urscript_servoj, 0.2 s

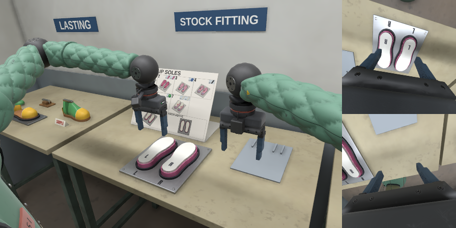R joints 93 35 -88 112 -87 93 -121, 690 -42 163, 0 0 -100, 32 -95 0, 90. L joints 111 60 -105 132 99 -85 91, 570 238 173, 0 0 -100, -35 94 0, 90. Torso joints 597. Base. Camera 190 -419 574, 52 74 -42, 79 -61 -8
servoj([1.6211, 0.6087, -1.5305, 1.9577, -1.5152, 1.6192, -2.1139]) # right
rq_move(46) # right
servoj([1.9316, 1.0460, -1.8411, 2.3042, 1.7223, -1.4841, 1.5892]) # left
rq_move(45) # left
set_torso([0.597])
set_base([0.000, 0.000, 0.0000])

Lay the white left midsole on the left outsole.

servoj([1.6207, 0.6086, -1.5309, 1.9581, -1.5161, 1.6187, -2.1135]) # right
servoj([1.9557, 1.0353, -1.8497, 2.3058, 1.7434, -1.4807, 1.5973]) # left
